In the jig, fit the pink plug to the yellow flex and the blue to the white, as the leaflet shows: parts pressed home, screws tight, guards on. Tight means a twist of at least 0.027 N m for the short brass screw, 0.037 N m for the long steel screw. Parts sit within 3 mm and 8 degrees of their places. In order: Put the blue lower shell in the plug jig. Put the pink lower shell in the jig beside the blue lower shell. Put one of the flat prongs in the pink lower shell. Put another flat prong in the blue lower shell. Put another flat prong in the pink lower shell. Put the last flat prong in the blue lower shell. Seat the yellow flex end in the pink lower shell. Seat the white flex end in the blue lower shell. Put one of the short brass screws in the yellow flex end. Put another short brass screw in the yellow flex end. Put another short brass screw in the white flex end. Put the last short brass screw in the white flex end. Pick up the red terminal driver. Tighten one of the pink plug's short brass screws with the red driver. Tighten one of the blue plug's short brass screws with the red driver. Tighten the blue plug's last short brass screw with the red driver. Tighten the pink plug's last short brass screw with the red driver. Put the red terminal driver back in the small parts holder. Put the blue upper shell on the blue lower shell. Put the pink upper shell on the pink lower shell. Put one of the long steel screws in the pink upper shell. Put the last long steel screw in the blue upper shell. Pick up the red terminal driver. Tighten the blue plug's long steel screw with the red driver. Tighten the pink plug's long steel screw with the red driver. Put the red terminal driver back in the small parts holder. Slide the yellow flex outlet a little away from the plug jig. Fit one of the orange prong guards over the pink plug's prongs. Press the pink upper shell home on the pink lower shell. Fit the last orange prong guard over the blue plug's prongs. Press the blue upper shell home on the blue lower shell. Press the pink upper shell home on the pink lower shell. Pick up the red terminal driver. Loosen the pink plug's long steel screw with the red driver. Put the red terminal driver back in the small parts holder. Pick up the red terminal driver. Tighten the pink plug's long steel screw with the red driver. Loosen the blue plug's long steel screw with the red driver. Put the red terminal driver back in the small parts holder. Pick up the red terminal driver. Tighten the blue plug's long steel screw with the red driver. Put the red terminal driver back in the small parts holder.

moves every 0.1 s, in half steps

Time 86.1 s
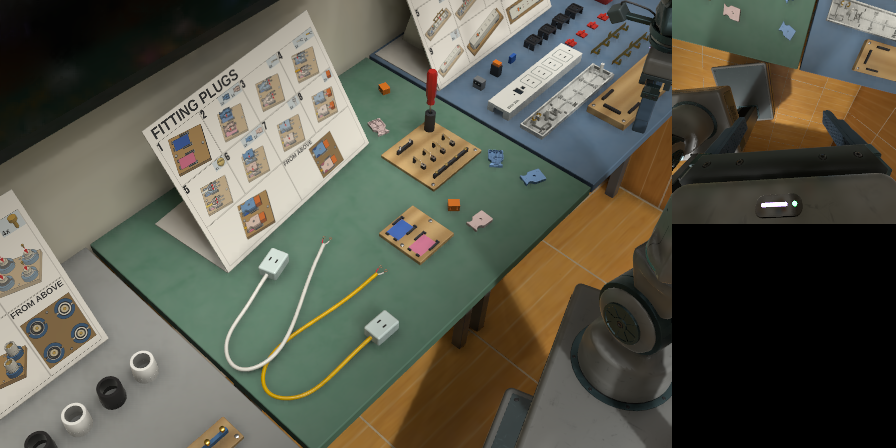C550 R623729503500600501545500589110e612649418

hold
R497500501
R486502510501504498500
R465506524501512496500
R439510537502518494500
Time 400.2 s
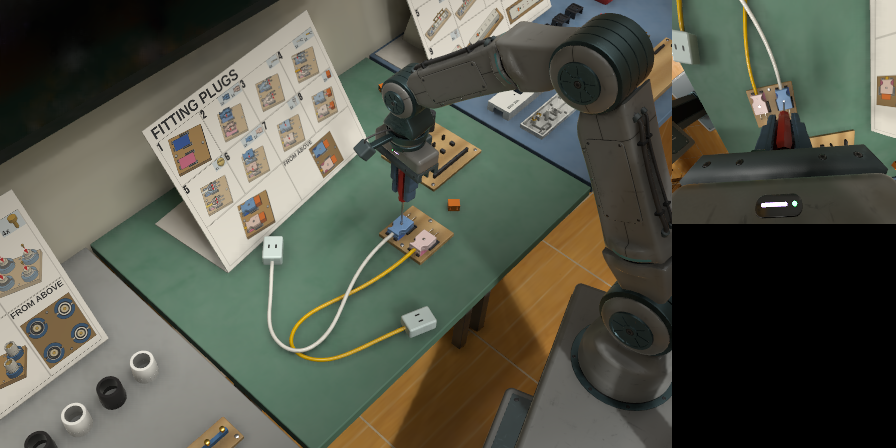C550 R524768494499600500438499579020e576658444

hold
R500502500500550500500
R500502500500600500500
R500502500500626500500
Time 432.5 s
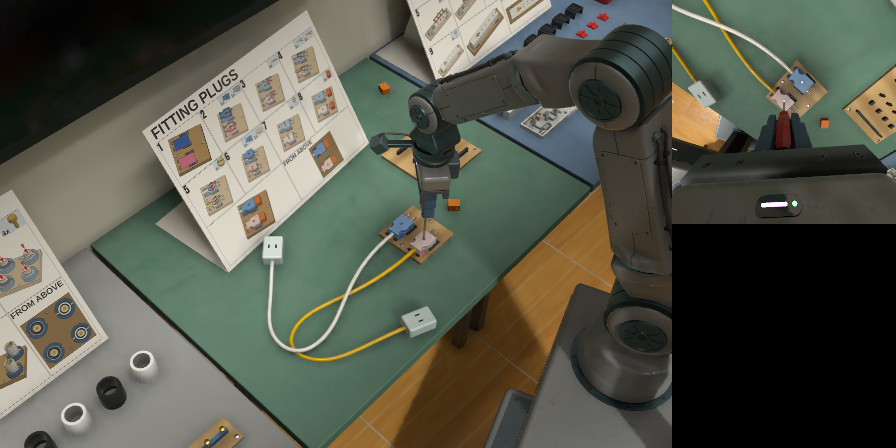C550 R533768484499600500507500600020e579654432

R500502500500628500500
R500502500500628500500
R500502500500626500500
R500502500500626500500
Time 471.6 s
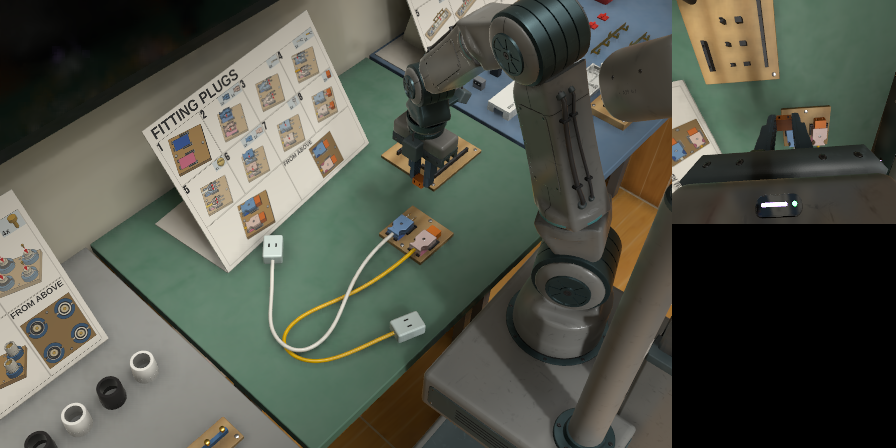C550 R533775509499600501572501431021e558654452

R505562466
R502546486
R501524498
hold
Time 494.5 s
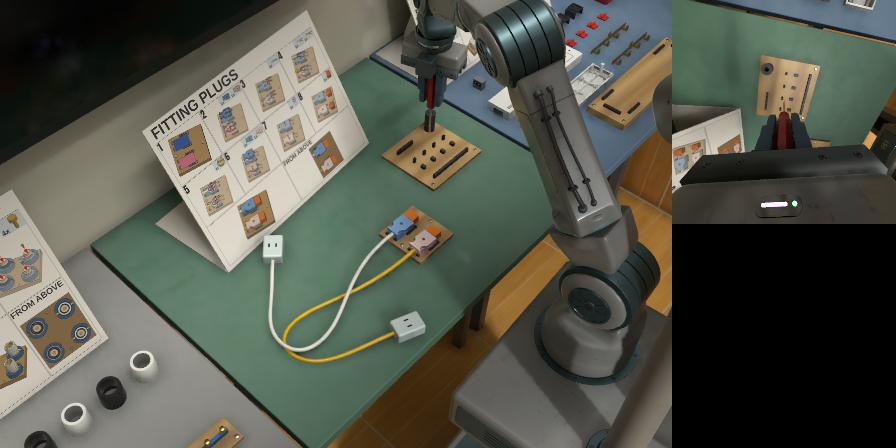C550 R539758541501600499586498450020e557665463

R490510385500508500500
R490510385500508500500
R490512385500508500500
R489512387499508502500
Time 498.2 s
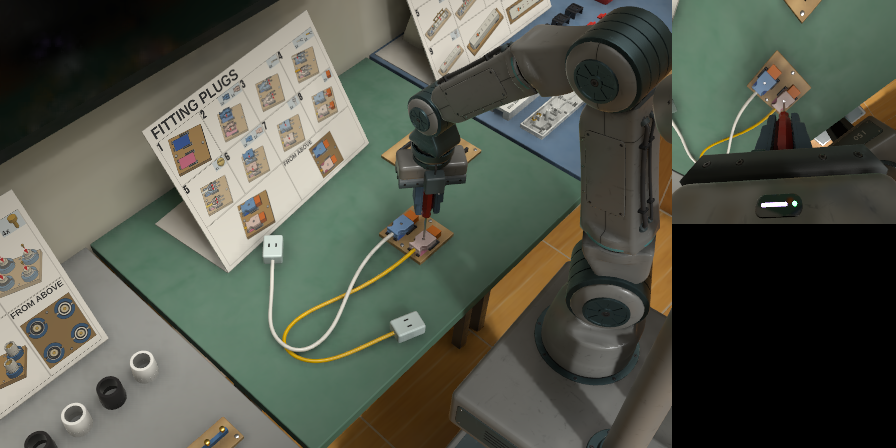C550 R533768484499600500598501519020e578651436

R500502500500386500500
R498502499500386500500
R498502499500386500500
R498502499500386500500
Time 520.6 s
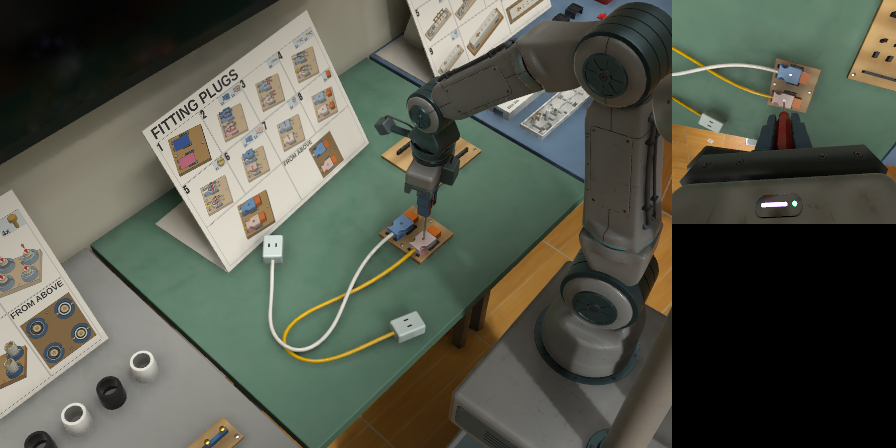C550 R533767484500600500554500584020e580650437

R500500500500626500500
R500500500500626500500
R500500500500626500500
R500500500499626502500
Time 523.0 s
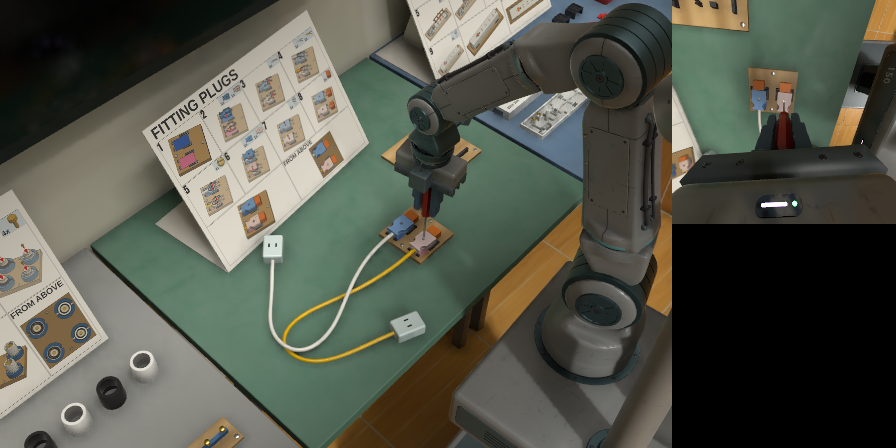C550 R533768484499600500588501452020e579650437

R500502500500374500500
R500502500500372500500
R500502500500372500500
R500502500500372500500
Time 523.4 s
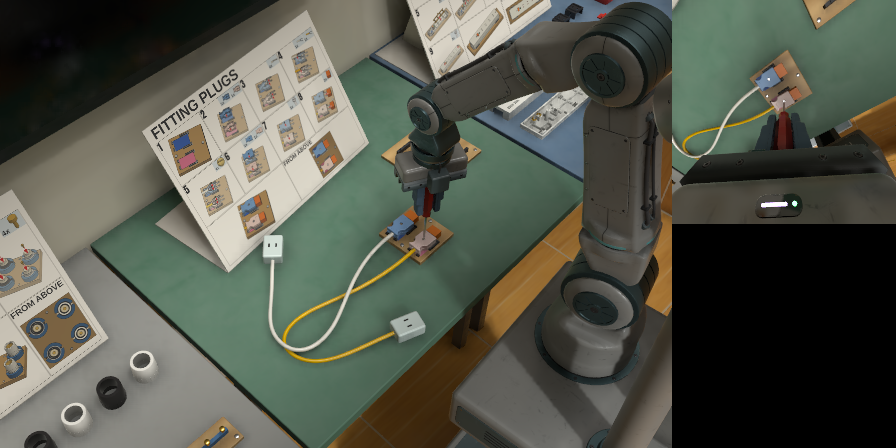C550 R533768484499600500592501539020e580650438

R498502499500372500500
R498502499500372500500
R498502499500372500500
R500502500500372500500
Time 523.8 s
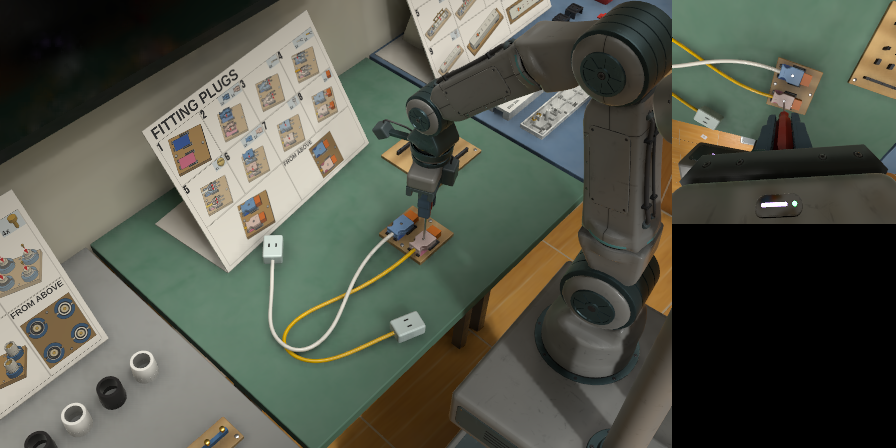C550 R533768484500600500527500596020e580650438

R500502500497372501500
R501502498498372499500
R501502498500382500500
R501498498500432500500
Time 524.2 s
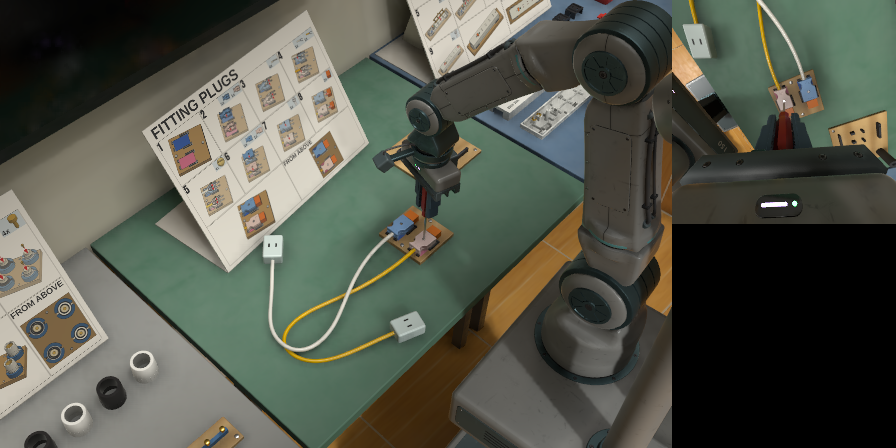C550 R533768484500600501453500588020e580650438

R501494498498494499500
R498492499498558499500
R498494499500600500500
R500498500500620500500
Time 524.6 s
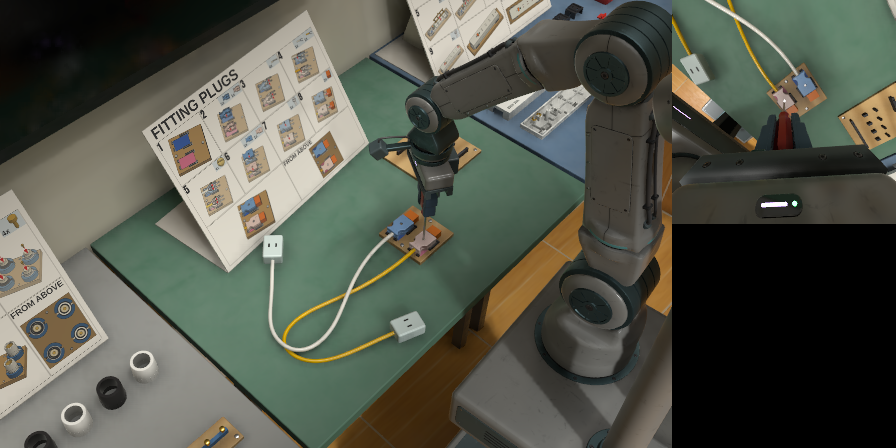C550 R533767484500600500479500598020e581650438

R502500501500626500500
R502500501500626500500
R500500500500626500500
R500500500500626500500
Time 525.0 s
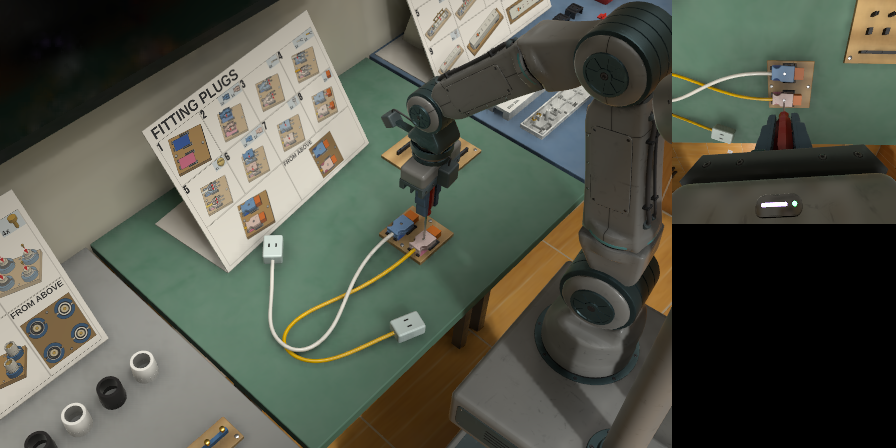C550 R533767484500600500571500570020e581650438

R500500500500626500500
R500500500500626500500
R500500500500626500500
R500500500500626500500
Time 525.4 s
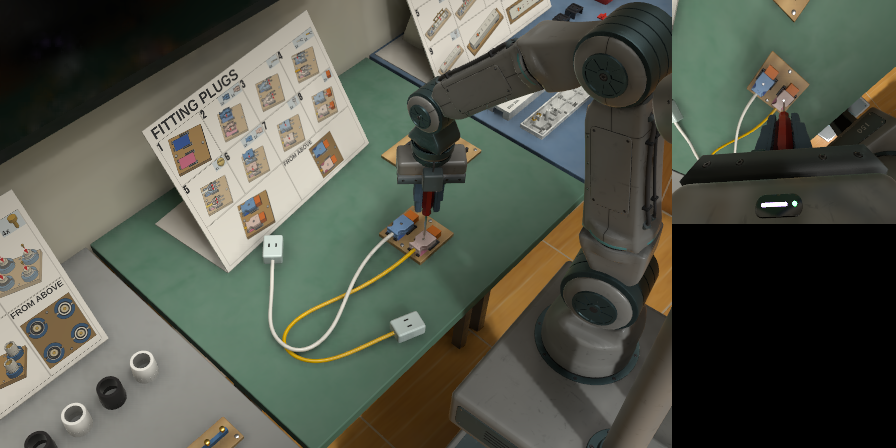C550 R533767484499600500600501500020e581650437

R500500500500626500500
R500500500502628501500
R501502498502620501500
R501504498500576500500
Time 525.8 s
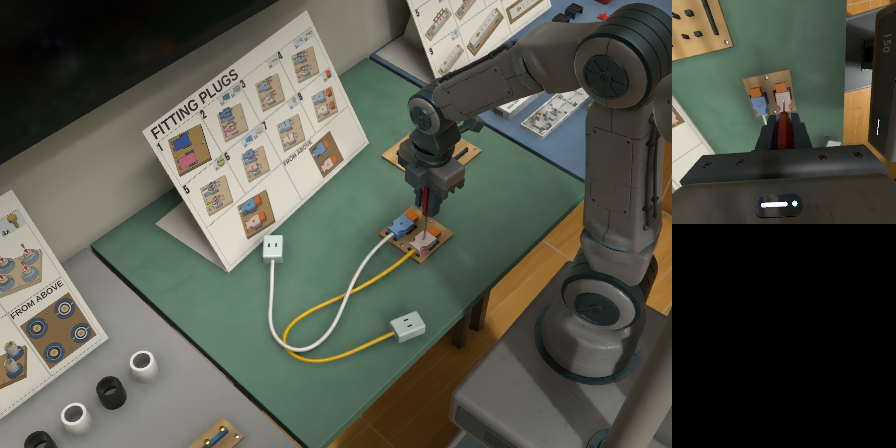C550 R533767484499600501557501418020e581650437

R500504500500530500500
R499502504
R498502506
R499502502
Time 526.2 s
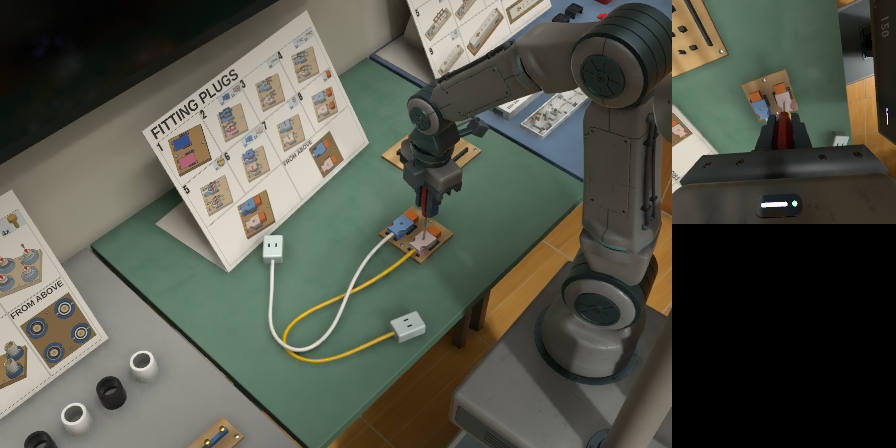C550 R533768484499600500552501415020e580650437

R501502498
R501502498502490501500
R500502500500482500500
hold
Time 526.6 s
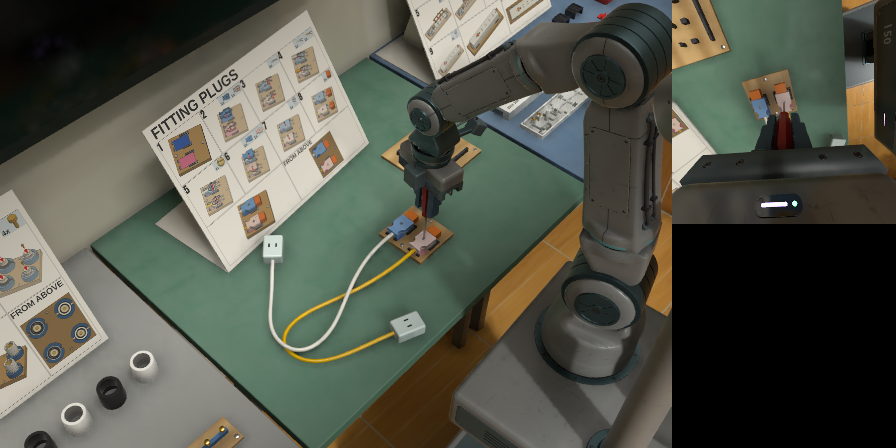C550 R533768484499600501559501419020e580650437

hold
R500502500500498500500
hold
hold
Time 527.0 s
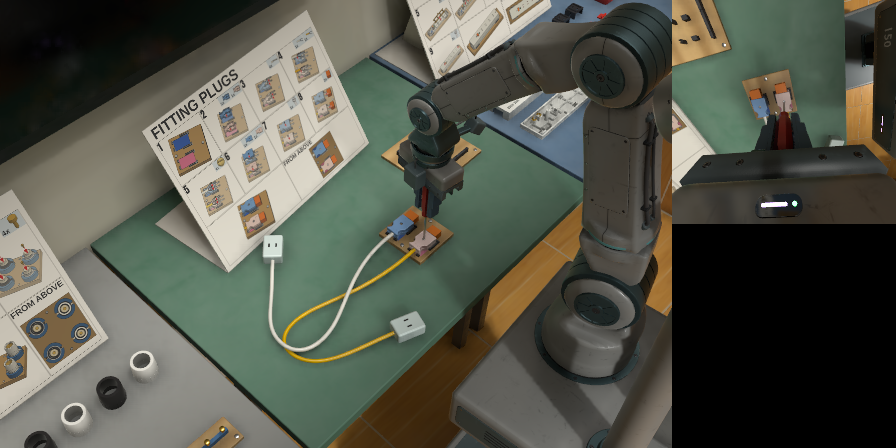C550 R533768484499600501560501420020e580650437

R500502500500452500500
R500502500500402500500
R500502500500374500500
R500502500500372500500
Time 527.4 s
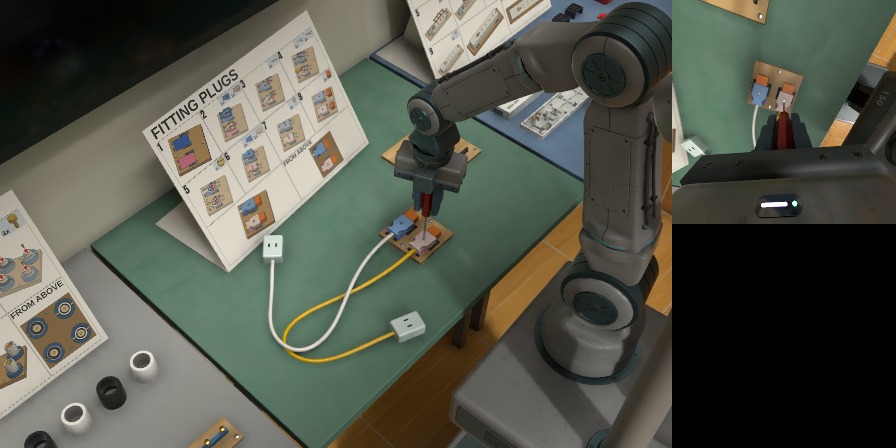C550 R533768484499600501593501462020e580650437

R500502500500372500500
R498502499500372500500
R498502499500372500500
R498502499498372499500
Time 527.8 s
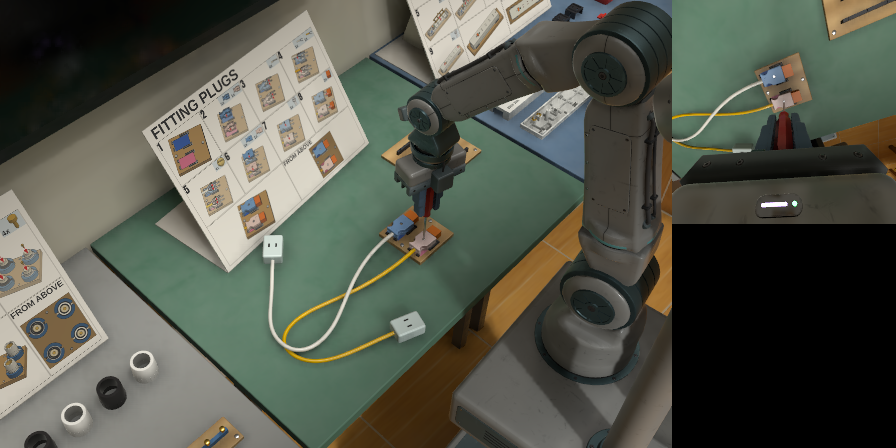C550 R533768484500600500581500558020e580650438

R500502500498372499500
R501502498500372500500
R501502498499372502500
R501502498498372499500
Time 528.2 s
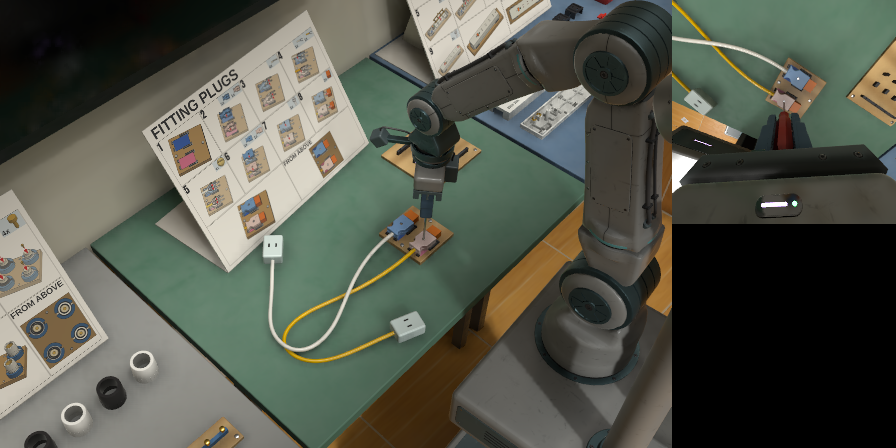C550 R533768484499600500505500600020e581650438

R501502498498372499500
R501502498500382500500
R501498498
R501494498498494499500
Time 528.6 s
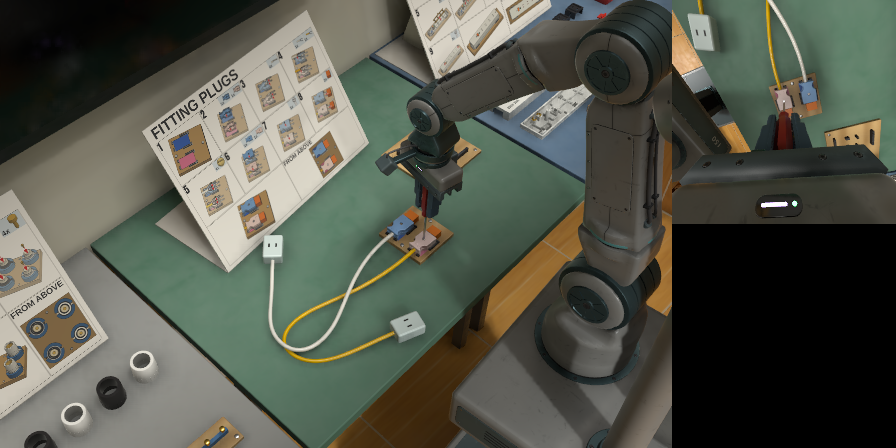C550 R533767484500600501445499584020e581650439

R500492500498558499500
R500494500498600499500
R500498500500622500500
R500500500500626500500
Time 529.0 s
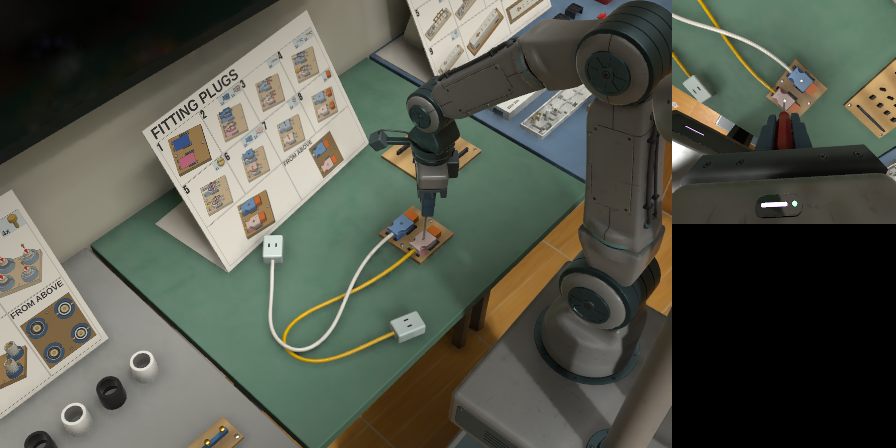C550 R533767484500600500512500599020e581650438

R500500500500626500500
R499500502500626500500
R500500500500626500500
R500500500500626500500
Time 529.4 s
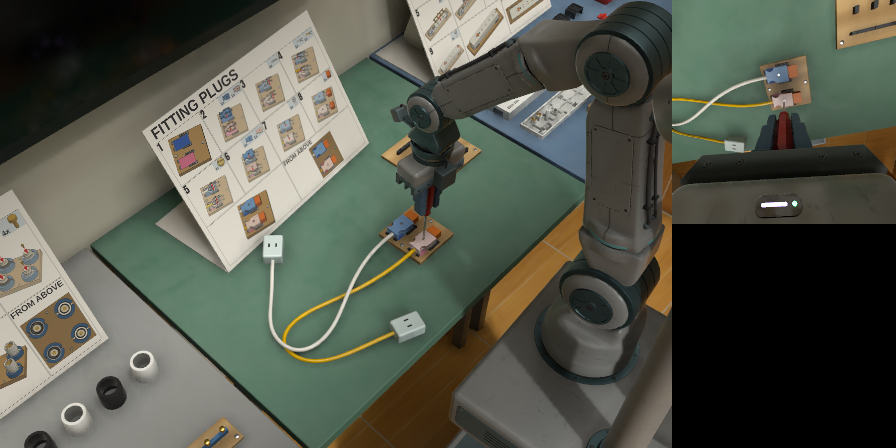C550 R533767484499600500585501553020e581650438

R502500501500626500500
R502500501500626500500
R500500500500626500500
R500500500500626500500
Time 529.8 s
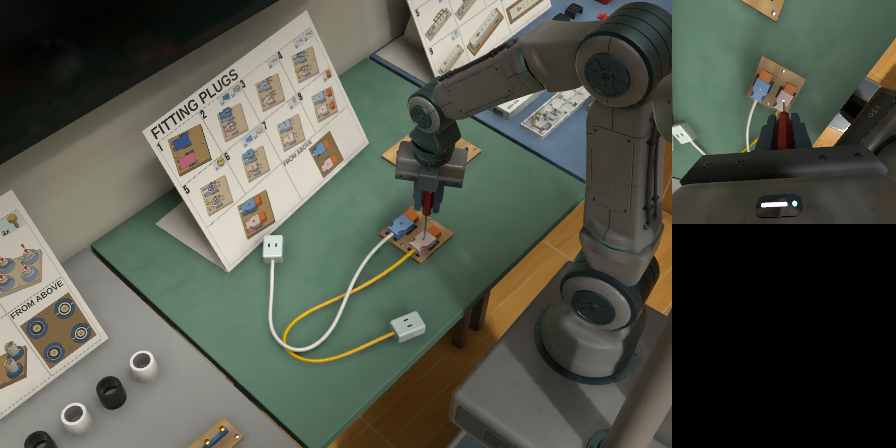C550 R533767484499600500594501467020e581650437

R500502500500628500500
R501502498500620500500
R499504497500576500500
R498504499500530500500
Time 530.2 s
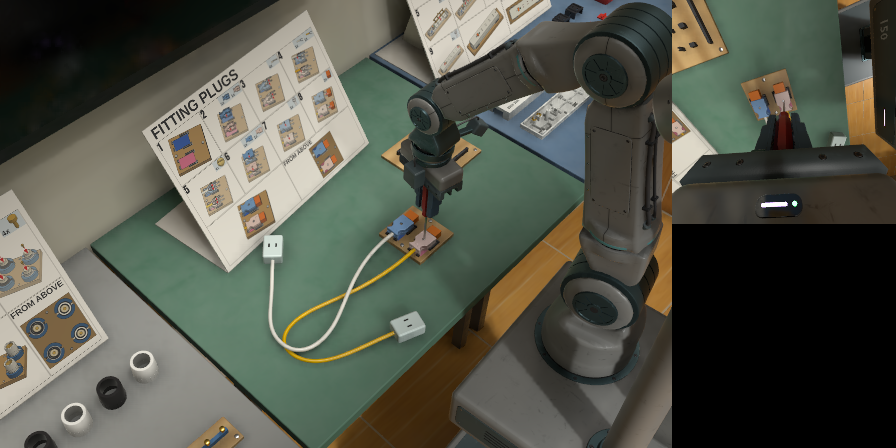C550 R533767484499600500554501416020e580650437

R499502504e491502495
R500502506e492502497
R499502502e496500499
R503502499
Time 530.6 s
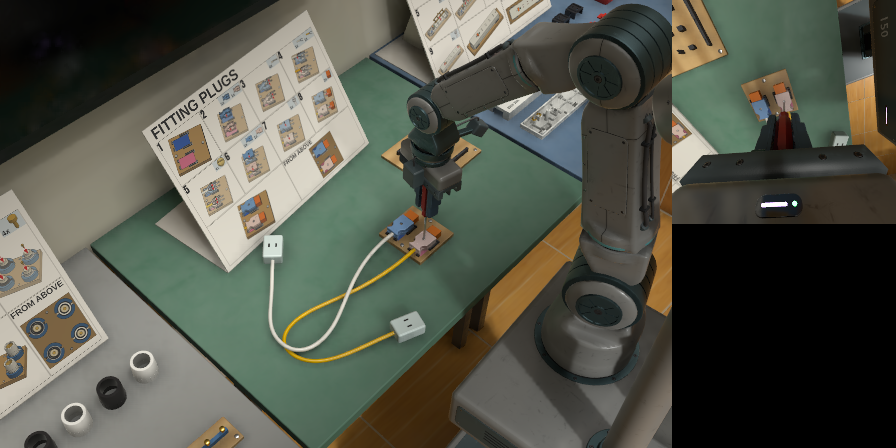C550 R533768484499600500552500415020e579651437

R501502498502490501500
R501502498502482501500
R500502500500486500500
hold
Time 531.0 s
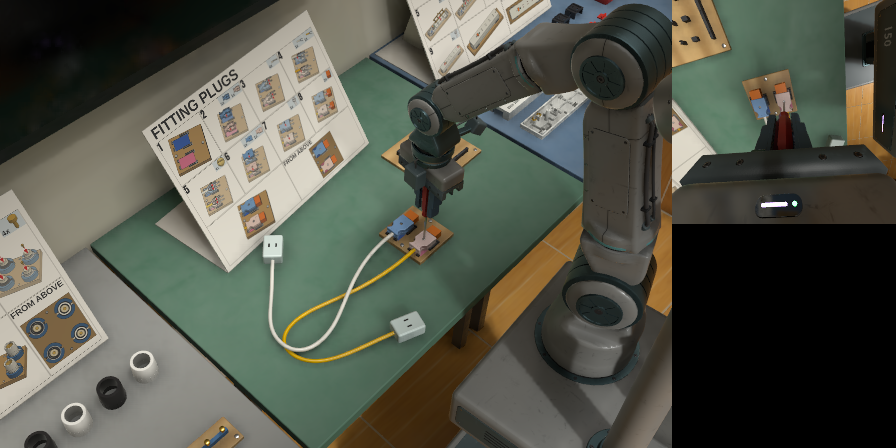C550 R533768484499600501559501419020e580650437

hold
hold
R500502500500450500500
R500502500500400500500
R500502500500374500500
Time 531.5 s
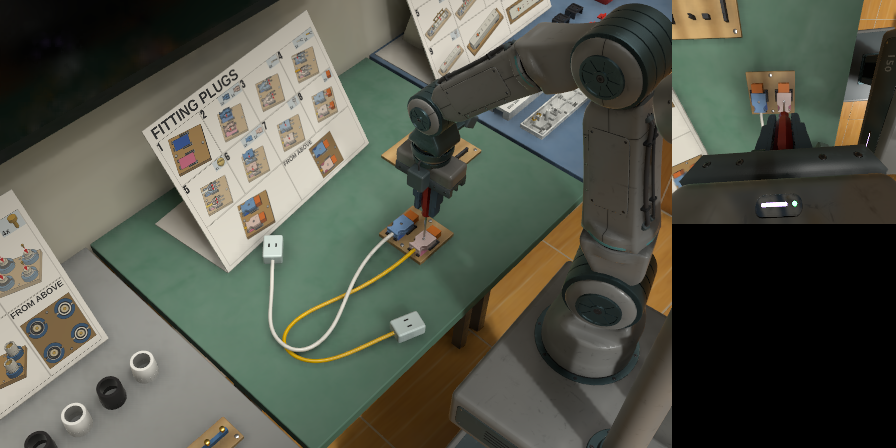C550 R533768484499600501582501443020e580650437

R498502499500372500500
R498502499500372500500
R500502500500372500500
R500502500498372499500
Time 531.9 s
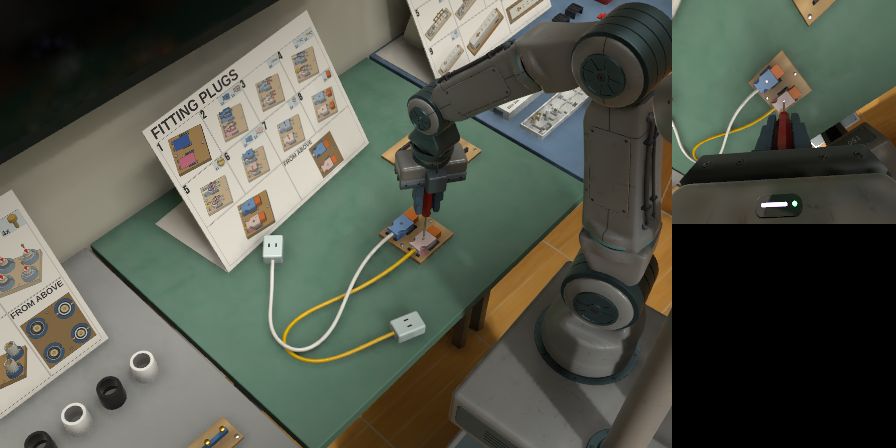C550 R533768484499600500596501529020e580650437

R501502498500372500500
R501502498500372500500
R501502498500372500500
R500502500498374499500
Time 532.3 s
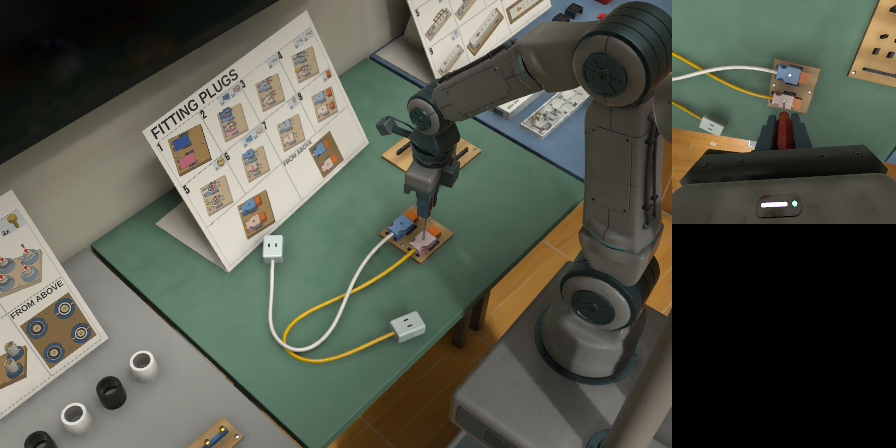C550 R533768484499600500537500593020e580650438

R500502500498374499500
R501502498500374500500
R501502498500380500500
R501502498500422500500
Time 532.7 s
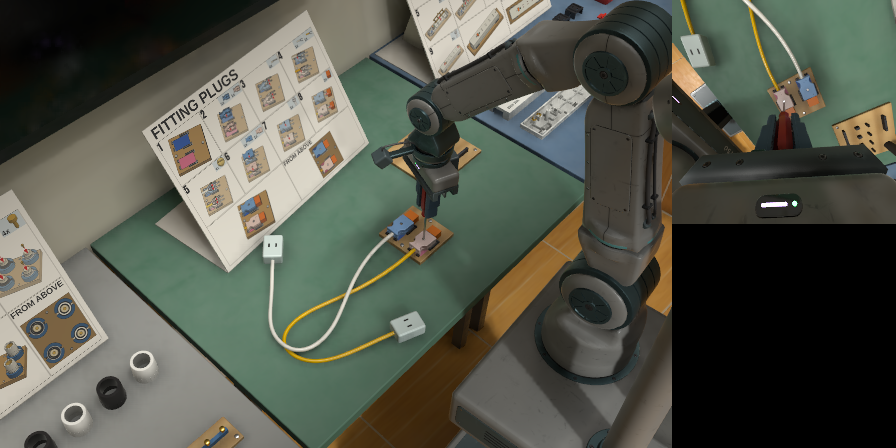C550 R533768484500600500452499588020e581650438

hold
hold
R500502500498500499500
hold
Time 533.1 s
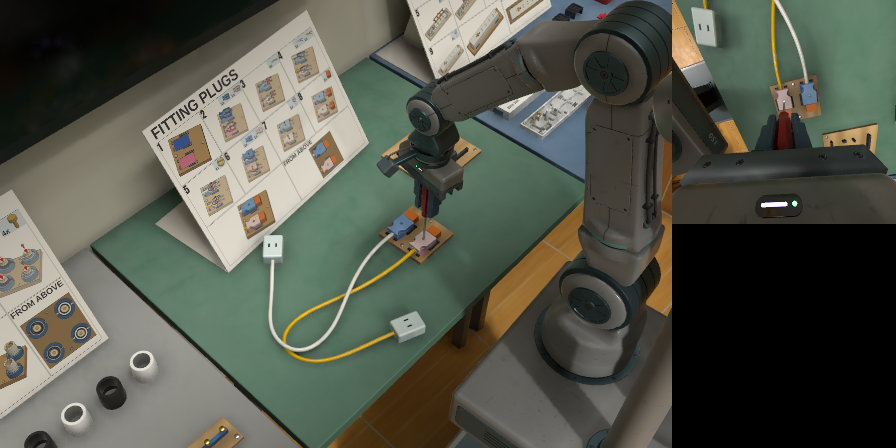C550 R533768484500600500440499580020e581650438

hold
R501502498500512500500
R501502498500520500500
R501500498500516500500
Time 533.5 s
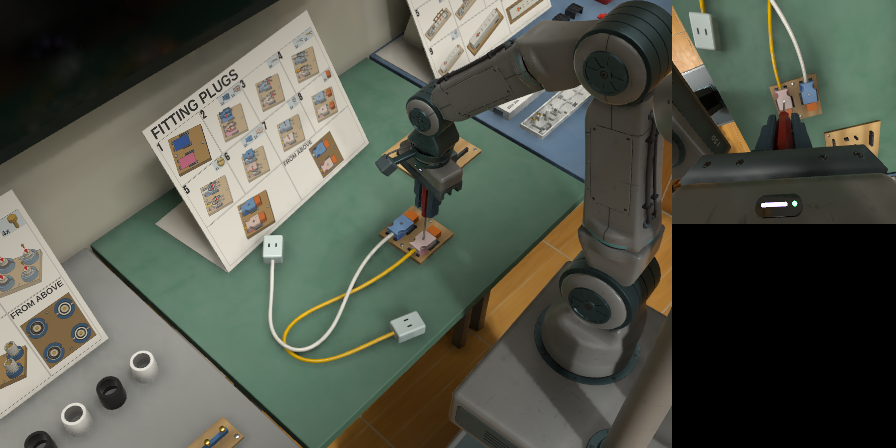C550 R533768484500600501445499584020e581650438

R500498500
R500492500
R500488500
R500488500
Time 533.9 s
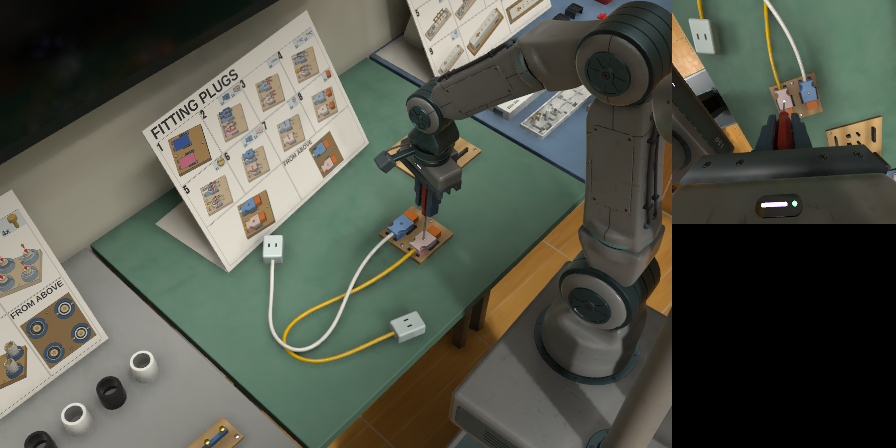C550 R533767484500600500447500585020e581650438

R500490500
hold
hold
hold
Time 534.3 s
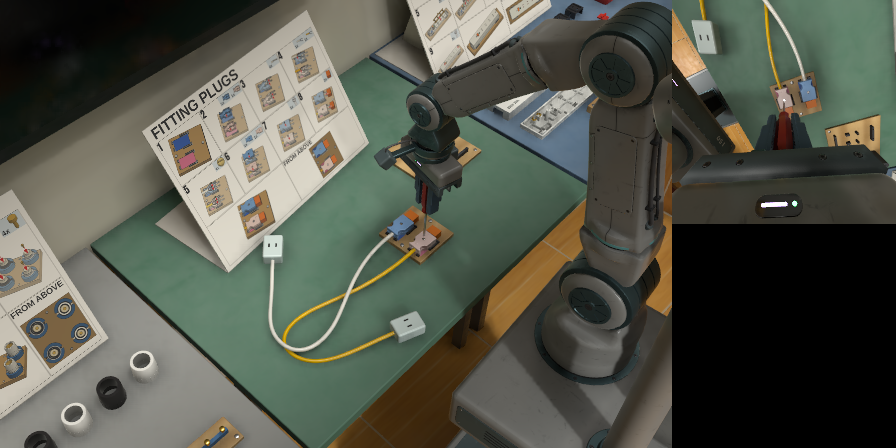C550 R533765484500600500448500585020e582650437

R502496513500512500500
R504492527500528500500
R505490548498548499500
R507490568500564500500
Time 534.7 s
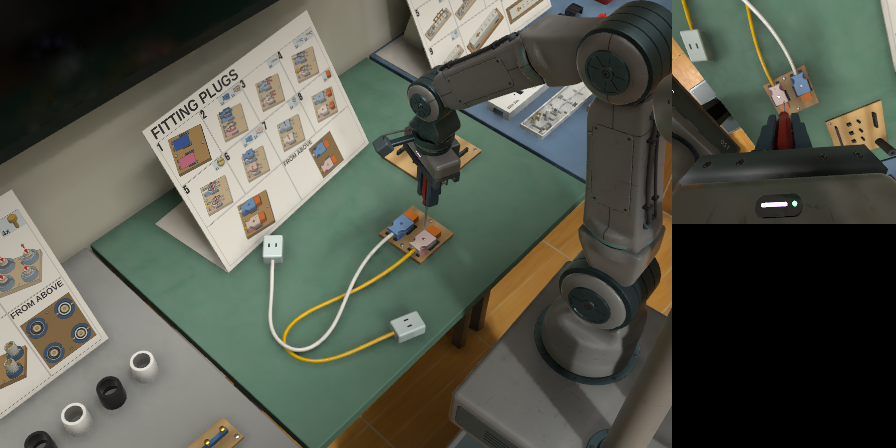C550 R534764489500600500464500593020e581650439

R508490589500584500500
R510490602500598500500
R510490611500606500500
R511490613501608498500
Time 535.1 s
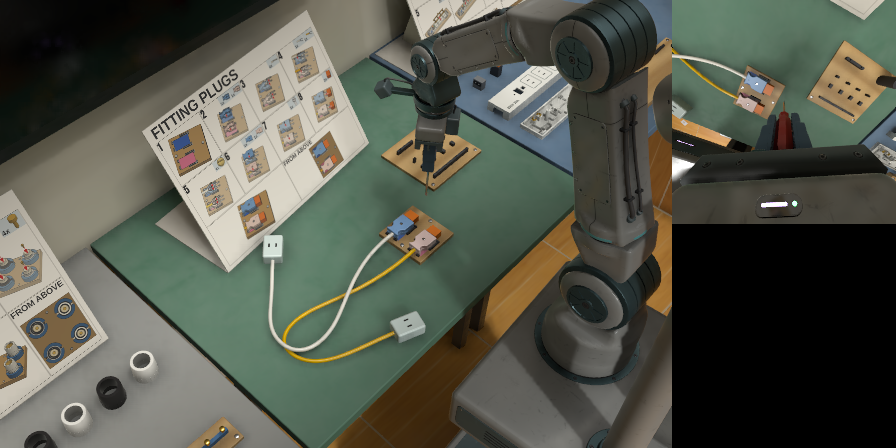C550 R536762509500600499529501596020e575653448

R511488613501610498500
R511490613502608501500e453530552
R512490611502608501500
R512490611502608501500
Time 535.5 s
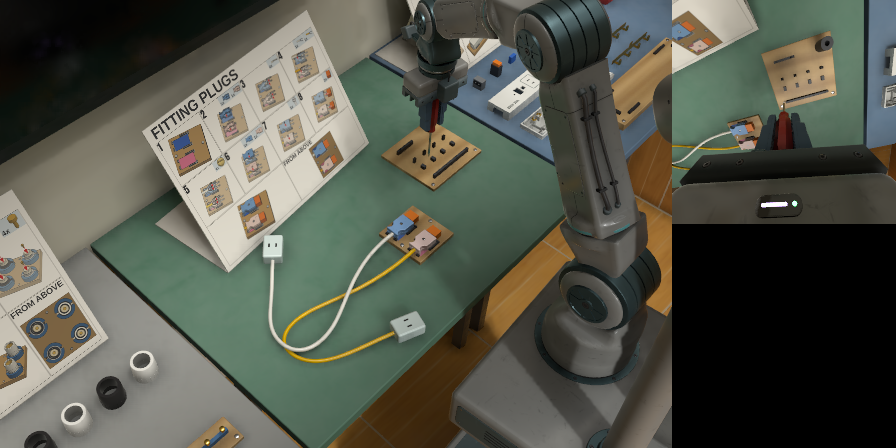C550 R539759532499600500588501548020e566659459

R512490611500608500500
R511490607500604500500
R510492592503590499500
R507496574503572499500
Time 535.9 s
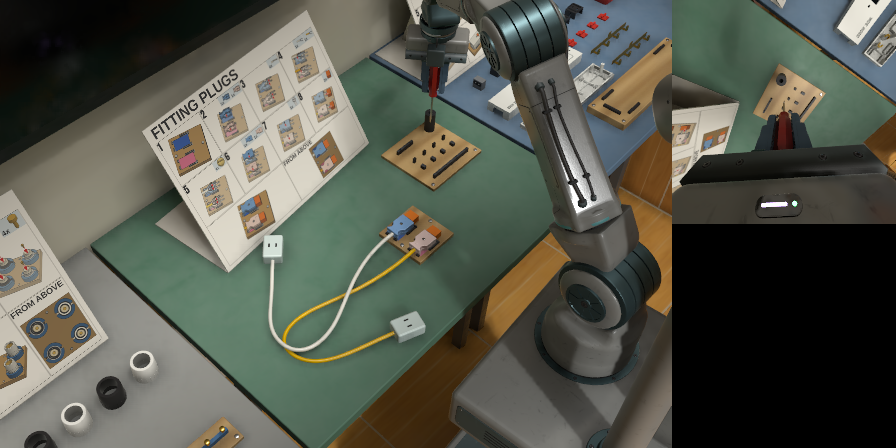C550 R541757553500600500598500478020e558669472

R504502552502550501500
R503506535500532500500
R503504516500516500500
hold
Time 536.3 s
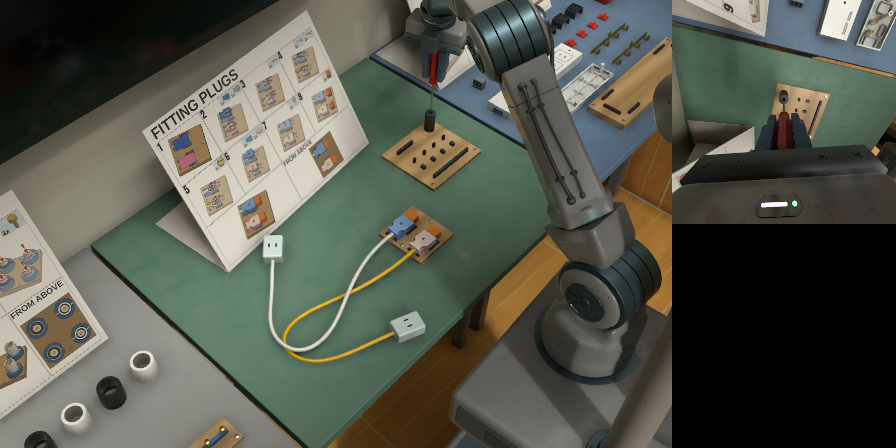C550 R542758561500600500588500453020e555674478

hold
hold
hold
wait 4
R500506500
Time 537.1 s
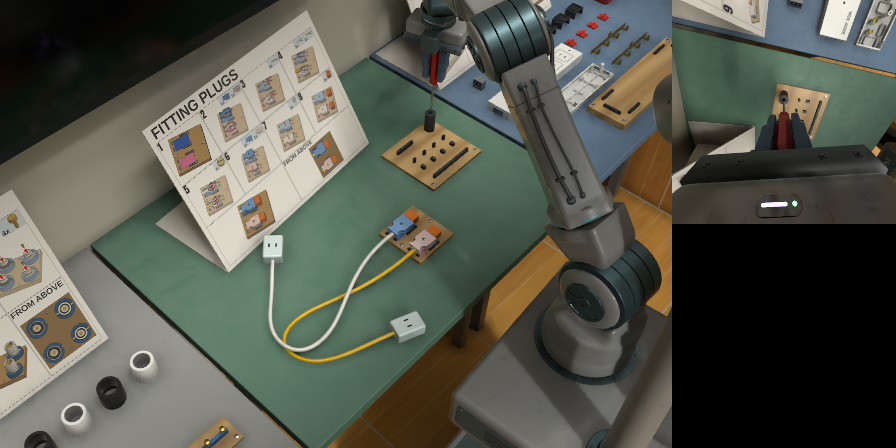C550 R542758561500600500588500453020e555674478

R500510500
R500514500
R500512500
R500508500
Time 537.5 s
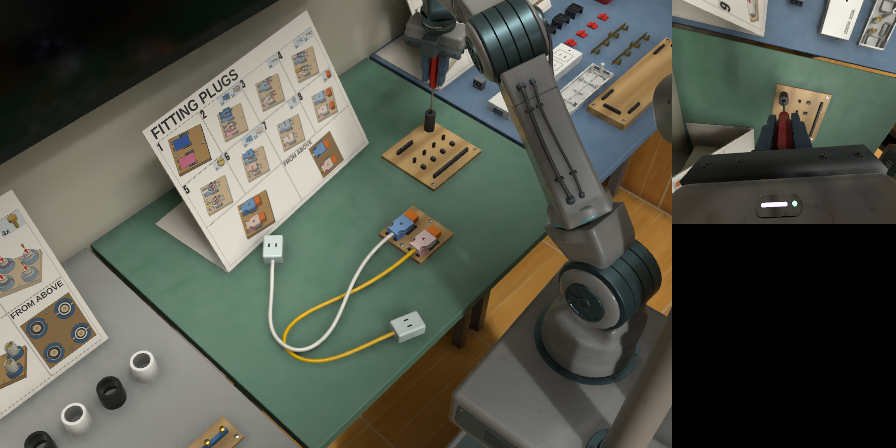C550 R542760561500600500588500453020e555675478

hold
hold
R498512499
R498526499
R500540500
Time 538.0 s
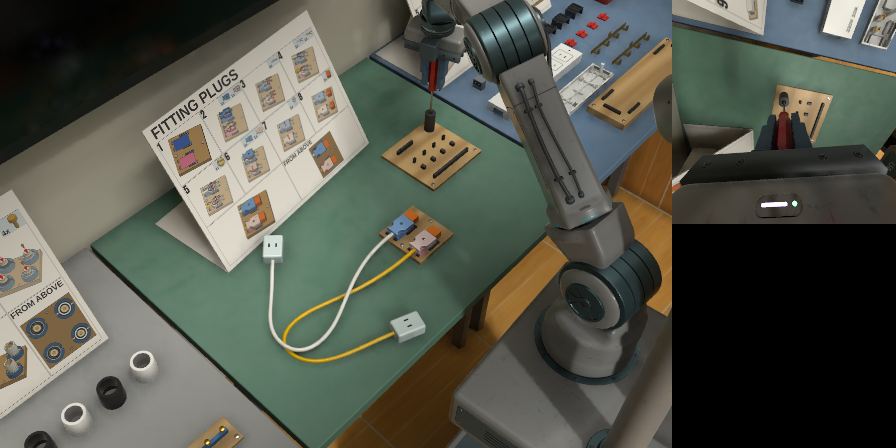C550 R542763561500600500588500453020e554676479

R500546500
R500540500
R500530500500500500516
R502514501
